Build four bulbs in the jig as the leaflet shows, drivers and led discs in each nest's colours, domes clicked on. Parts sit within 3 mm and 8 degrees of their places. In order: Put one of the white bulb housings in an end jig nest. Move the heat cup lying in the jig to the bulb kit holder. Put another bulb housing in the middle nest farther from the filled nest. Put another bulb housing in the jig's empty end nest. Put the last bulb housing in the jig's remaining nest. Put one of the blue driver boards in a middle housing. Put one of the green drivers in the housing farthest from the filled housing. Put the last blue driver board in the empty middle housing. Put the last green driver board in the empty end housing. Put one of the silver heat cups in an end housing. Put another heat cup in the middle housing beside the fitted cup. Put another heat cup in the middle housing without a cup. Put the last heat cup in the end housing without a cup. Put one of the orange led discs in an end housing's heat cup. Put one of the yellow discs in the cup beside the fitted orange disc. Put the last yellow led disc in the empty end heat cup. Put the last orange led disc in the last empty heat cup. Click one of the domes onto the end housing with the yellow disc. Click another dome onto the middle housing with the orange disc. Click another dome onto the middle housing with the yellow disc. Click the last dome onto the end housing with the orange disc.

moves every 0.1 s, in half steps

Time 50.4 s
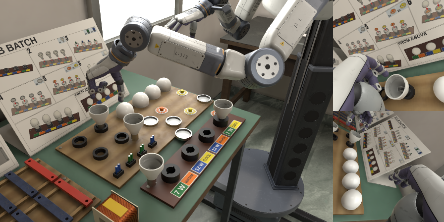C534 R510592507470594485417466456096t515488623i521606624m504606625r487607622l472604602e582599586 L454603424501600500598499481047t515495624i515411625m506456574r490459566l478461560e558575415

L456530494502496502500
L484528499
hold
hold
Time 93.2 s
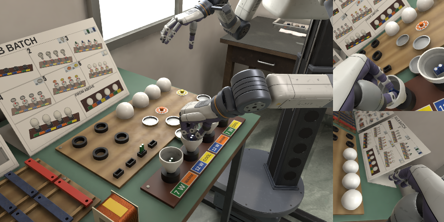C534 R510592507470594485417466456096t515488623i521606624m504606625r487607622l472604602e582599586 L517615396490599507585512448000t515461624i516442625m507455563r490457555l478458550e620573394

hold
hold
hold
Lt500502500
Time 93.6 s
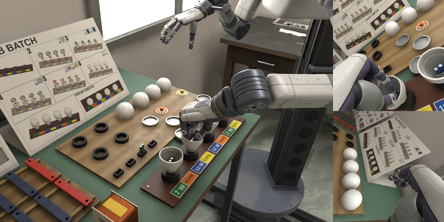C534 R510592507470594485417466456096t515488623i521606624m504606625r487607622l472604602e582599586 L517615396490599507585512448001t515463624i516440625m507455563r490457555l478458550e620573394

L500490500
L500468500i499500500
L492446499t500502500m500501503r500502502l500501502
L480428500t500502500m500501504r500501504l500501503
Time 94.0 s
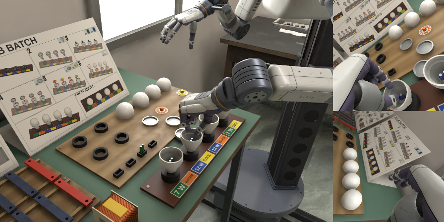C534 R510592507470594485417466456096t515488623i521606624m504606625r487607622l472604602e582599586 L516608396490599507585512448003t515466624i516440625m507456564r490458556l478459551e619571392

L453438500500502498500t500505500i500497500m500503506r500502507l501502506
L423470502497506496500m499500507l500500504
L405508501497506496500i500497500m499499505r500501503l500500502
L400532500497506496500m500500503r500500502l500500502
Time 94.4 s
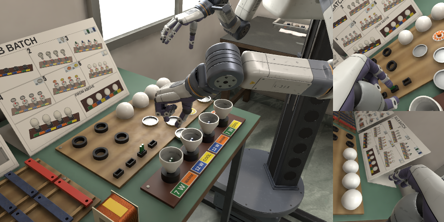C534 R510592507470594485417466456096t515488623i521606624m504606625r487607622l472604602e582599586 L500603396493600506583509445009t515470624i516437625m506456571r490459562l478460556e605566387

L409548500498504498500m500500502r500500502
L415556503498504498500m500500502
L434556506498504498500m500500502r500500502l500500502
L456550506m500500502
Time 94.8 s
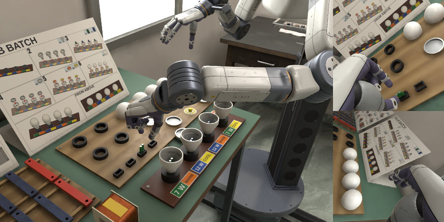C534 R510592507470594485417466456096t515488623i521606624m504606625r487607622l472604602e582599586 L485614396495600505581507442009t515470624i516436625m506457573r490459565l478460558e586569392

L478538504
Lr500501501l501501501
L500504500
hold
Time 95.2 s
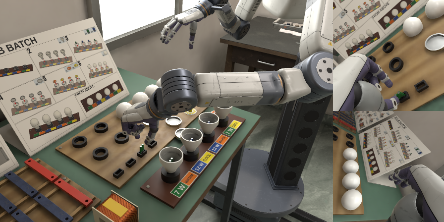C534 R510592507470594485417466456096t515488623i521606624m504606625r487607622l472604602e582599586 L483617396495600504581507442009t515470624i516436625m506457574r490460566l479461560e583571394

hold
L498512500
L496524501
L496528503
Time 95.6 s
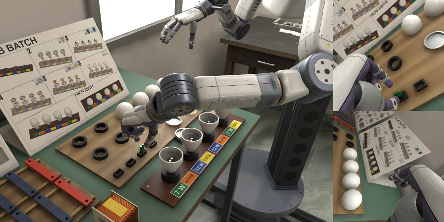C534 R510592507470594485417466456096t515488623i521606624m504606625r487607622l472604602e582599586 L483619396495600504581507442009t515470624i516436625m506457574r490460566l479461560e583572395

L496524501t500495500i500504500
L498516500
L500512500i500504500
Lt500496500i500504500
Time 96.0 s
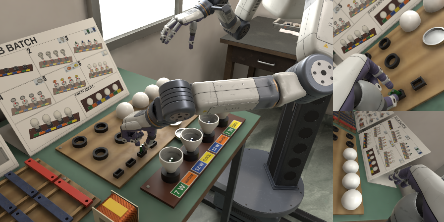C534 R510592507470594485417466456096t515488623i521606624m504606625r487607622l472604602e582599586 L483624396495600504581507442002t515465624i516440625m506457574r490460566l479461560e582573396

Lt500496500i501504500
Lt500496500i501504500
Lt500496500i501505500
Lt500498499i500502499
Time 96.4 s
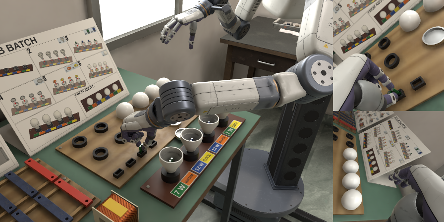C534 R510592507470594485417466456096t515488623i521606624m504606625r487607622l472604602e582599586 L483624396494600504581507442000t515463625i516443626m506457574r490460566l479461560e582573396

L500492500t500494498i500506498m500500498r500500498l500500499
L500478500t501489496i501510496m500500497r500500497l501500497
L507460505t501489496
L518444511t501488496i502511496m500500497r500500497
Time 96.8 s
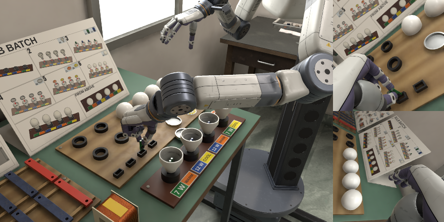C534 R510592507470594485417466456096t515488623i521606624m504606625r487607622l472604602e582599586 L483618397494600504581507442000t515462624i516444625m506457571r490460563l479461557e583572395

L539438524t501489496m500500497r500500497l501500497
L562440540500498500500m500500497
L582452550m500500497r500500497e589488474
L591462555500498500500m500500497r500500497l500500498e592490481
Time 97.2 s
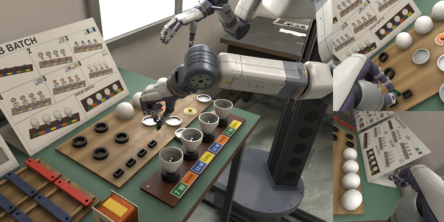C534 R510592507470594484417466456096t515488623i521606624m504606625r487607622l472604602e582599586 L494608404494600503582507443000t515461624i516444625m507457568r491460561l480461555e596569389

L594468558502498500500e592492490
L594472558m500500497r500499498l500499498
L594476558
L594476558502498498500
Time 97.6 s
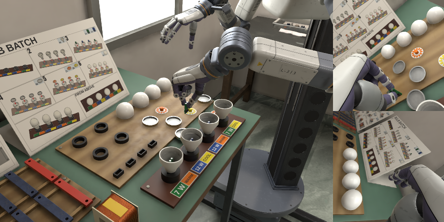C534 R510592507470594484417466456096t515488623i521606624m504606625r487607622l472604602e582599586 L516601417494600504583507444000t515461624i516444625m507457565r491460558l479460552e615567388

L594476560m500499498r499499499l500499499
L594478560
L593488556500498500500
L591502555t502490497m500499499r500499499l500499499
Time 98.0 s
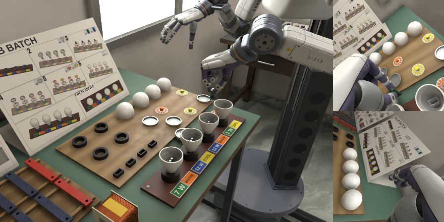C534 R510592507470594484417466456096t515488623i521606624m504606625r487607622l472604602e582599586 L532597428494600504583507445000t515461624i516444625m507455563r490459557l479459552e632568394

L573520544
L543534527502498498500
L519534513r500499499
L505522503
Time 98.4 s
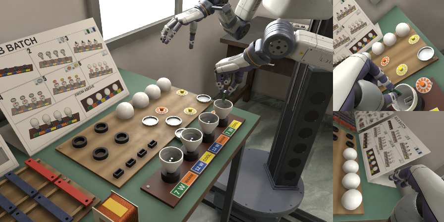C534 R510592507470594485417466456096t515488623i521606624m504606625r487607622l472604602e582599586 L543603435494600504584507446000t515462624i516444625m507455563r490458556l478458551e643570402

hold
hold
hold
L500518500500500502500
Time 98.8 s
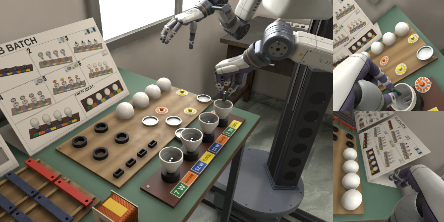C534 R510592507470594485417466456096t515488623i521606624m504606625r487607622l472604602e582599586 L543604434494600504584507446000t515462624i516444625m507455563r490458556l478458551e644570402

L502538498503500506500
L502542498503498506500e521514529
L502534500503498504500e514514524
L500524500
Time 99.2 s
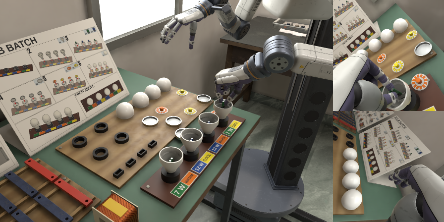C534 R510592507470594485417466456096t515488623i521606624m504606625r487607622l472604602e582599586 L543611434491599506584510447000t515462624i516444625m507455563r490458556l478458551e647572406

L500520500
L500516500
L500514500
L502510500
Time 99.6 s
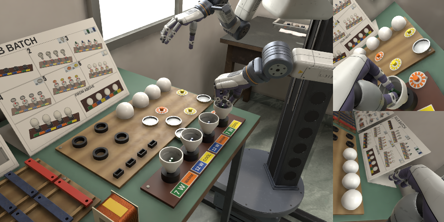C534 R510592507470594485417466456096t515488623i521606624m504606625r487607622l472604602e582599586 L543615434491599506584511447000t515462624i516444625m507455563r490458556l478458551e647573407

hold
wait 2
Lt501495498i501505498
L500502500t499500500i500501500
Lt500502500i500498500
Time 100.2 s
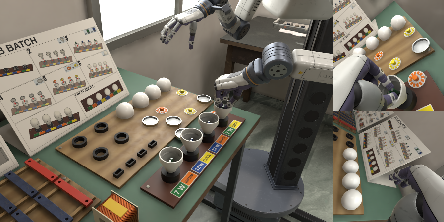C534 R510592507470594485417466456096t515488623i521606624m504606625r487607622l472604602e582599586 L543615434491599506584511447000t515463624i516443626m507455563r490458556l478458551e648573408

Lt500504500i499496500
hold
hold
Li500498500m500500501r500500501l500500501
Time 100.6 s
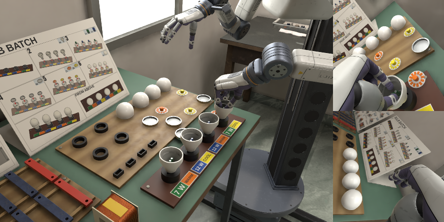C534 R510592507470594485417466456096t515488623i521606624m504606625r487607622l472604602e582599586 L543615434491599506584511447002t515465624i516441625m507455563r490458556l478458551e647573408

hold
Lt500502500
hold
L500494500t500503501i499497501
L500472500
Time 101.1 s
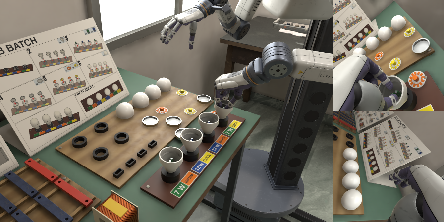C534 R510592507470594485417466456096t515488623i521606624m504606625r487607622l472604602e582599586 L543615434491599506584511447003t515466624i516441625m507455564r490458557l478458552e647573408

L497446507500502500500
L491430528501508496500t500499500i500501500m500500503r500500503l500501501
L481436554503514491500t500507500i500493500m500502506r500500504l501503503
L474472582504522489500t500519500i500481500m500501504r500501503l500501503
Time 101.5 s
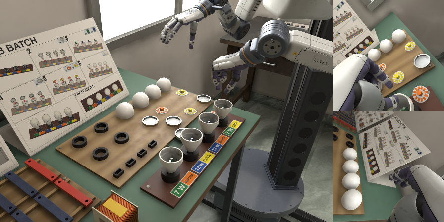C534 R511592507470594485417466456096t515488623i521606624m504606625r487607622l472604602e582599586 L541602442495600507581508442010t515470625i515436626m507456568r490458560l479460554e641571401

L469512597506526487500t500524500i500476500m499501506r500503504l501501506e393528472
L467540601507526484500m499500505r500502504e391540495
L469556597507526484500m500500505r500502503e399548516
L473570590506524487500m500500503r500500502l500500502e417550533
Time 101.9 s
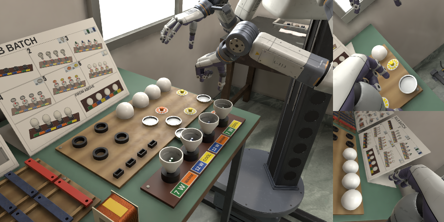C534 R510592507470594485417466456096t515488623i521606624m504606625r487607622l472604602e582599586 L536609459506599511571503429041t515491625i515415626m506456573r490460564l479461558e619578399

L479574575504520491500r500500502e440548541
L486568549503512493500
L494552523
L499528506502502500500
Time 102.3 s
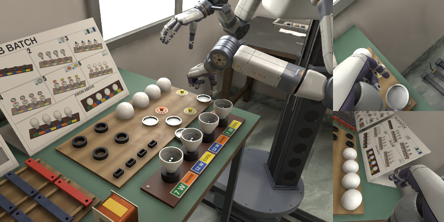C534 R510592507470594485417466456096t515488623i521606624m504606625r487607622l472604602e582599585 L533623470513598512564501423042t515492625i515414626m506456574r490460566l479461560e611586405

hold
hold
hold
L500510500
L500520500
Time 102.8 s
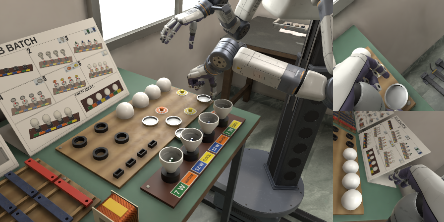C534 R510592507470594485417466456096t515488623i521606624m504606625r487607622l472604602e582599586 L533624470512598512563502423042t515492625i515414626m506456574r490460566l479461560e612586406

L500524500
L500522500
L500516500
L500510500
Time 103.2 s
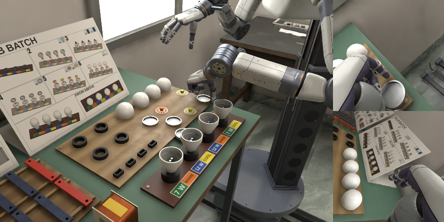C534 R510592507470594485417466456096t515488623i521606624m504606625r487607622l472604602e582599586 L533628470513598512563502423042t515492625i515414626m506456574r490460566l479461560e612586406

hold
L500504500
hold
hold
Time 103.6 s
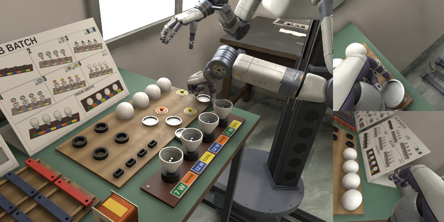C534 R510592507470594485417466456096t515488623i521606624m504606625r487607622l472604602e582599586 L533629470512598512563502423042t515492625i515414626m506456574r490460566l479461560e613587407

hold
Lt500489500i500511500
hold
Lt500489500i500511500
Lt500502500
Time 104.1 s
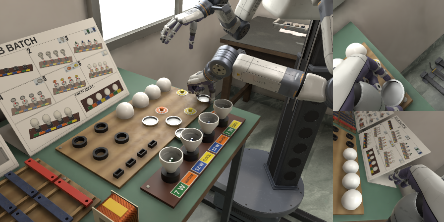C534 R510592507470594485417466456096t515488623i521606624m504606625r487607622l472604602e582599586 L533629470512598512563502423032t515486625i515423626m506456574r490460566l479461560e613586407

Lt500500499i500503499
Lt500495499i500507499m500500498r500499498l500500498
Lt500493499m500500497r500500497
Lt500491499i500507499m500500497l501500497
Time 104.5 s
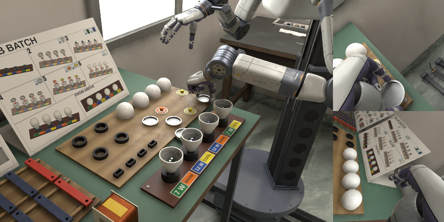C534 R510592507470594485417466456096t515488623i521606624m504606625r487607622l472604602e582599586 L533629470512598512563502423032t515487624i515425625m506456573r490460564l479461558e613587407

Lm500500497r500500497
Li501507499m500500497r500500497l501499498
Lm500500497l500500498
L498496500m500500497r500500497l500500498
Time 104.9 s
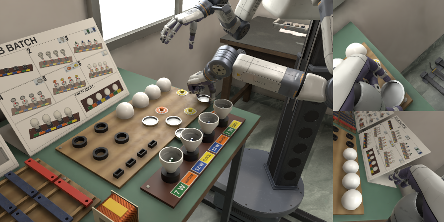C534 R510592507470594485417466456096t515488623i521606624m504606625r487607622l472604602e582599586 L533629470512598512563502423031t515487624i515426625m506456569r491460561l479460556e613587407

L500480500
L499458496m500500497r499499498l500499498
L505434481
L507420462e502470465
